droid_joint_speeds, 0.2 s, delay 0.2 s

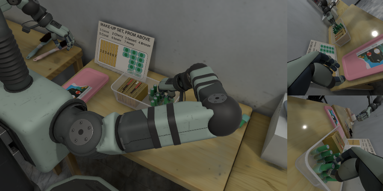R joints 121 57 48 108 30 -28 -125, 471 -191 85, 21 6 -98, -3 100 5, 3, tips 13 27 104, 13 50 105, 5 37 54, -8 36 49. L joints 140 80 59 119 65 -28 -102, 399 281 174, 1 0 -100, -47 88 -1, 23, tips 12 -22 104, 18 -57 105, 4 -57 106, -11 -57 102. Torso joints 619. Base. Camera -146 -520 795, 57 41 -71, 57 -82 -1

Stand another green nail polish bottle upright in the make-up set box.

[-0.04, -0.01, -0.01, 0.00, -0.03, 0.03, -0.01, 1.00, 0.000, 0.000, 0.000, 0.000, 0.000, 0.000, 0.000, 0.000, 0.000, 0.000, 0.000, 0.000, 0.00, 0.00, 0.00, 0.00, 0.00, 0.00, 0.00, 0.71, 0.000, 0.000, 0.000, 0.000, 0.000, 0.000, 0.000, 0.000, 0.000, 0.000, 0.000, 0.000, 0.000, 0.000, 0.000, 0.00]
